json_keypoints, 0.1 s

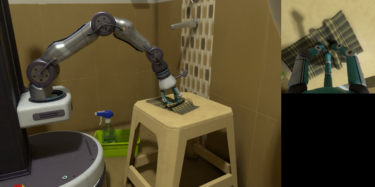R 569 -133 442, 39 -10 -92, -63 -75 -18, 19, tips 0 -17 123, 14 8 122, -14 8 122. Camera 87 -966 785, 34 89 -30, 93 -37 -3
{"arm": {"points": [522.8, -120.6, 551.7, 581.9, -118.1, 445.4, 557.0, -147.6, 438.1], "thumb": [0.0, -17.0, 122.6], "index": [13.8, 7.9, 122.5], "middle": [-13.9, 8.0, 122.3]}}

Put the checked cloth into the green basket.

{"arm": {"points": [522.9, -120.8, 549.9, 580.5, -119.8, 443.2, 558.7, -145.6, 436.8], "thumb": [0.0, -14.2, 123.3], "index": [10.1, 5.6, 123.4], "middle": [-10.0, 6.2, 123.0]}}
